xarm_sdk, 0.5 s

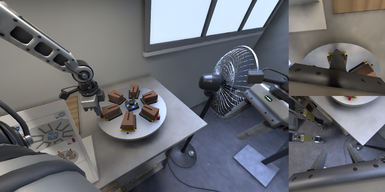R 408 -114 1077, -12 32 -94, 93 36 0, 60. L 301 376 974, 0 0 -100, 79 62 0, 0. Base. Head 28 41. Camera 114 40 1351, 67 36 -65, 47 -88 0
right.set_servo_cartesian([407.7, -114.3, 1076.9, 179.8, -19.9, 111.2])
right.set_gripper_position(467)
left.set_servo_cartesian([301.3, 375.6, 974.2, 179.9, 0.0, 128.3])
left.set_gripper_position(0)
base.move(0.0, 0.0, 0.0)
head.move(28.1, 40.6)

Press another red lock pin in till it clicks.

right.set_servo_cartesian([408.1, -114.0, 1076.5, 179.8, -19.9, 111.2])
left.set_servo_cartesian([301.1, 375.7, 954.8, 180.0, 0.1, 128.3])
left.set_gripper_position(4)
head.move(28.0, 40.5)
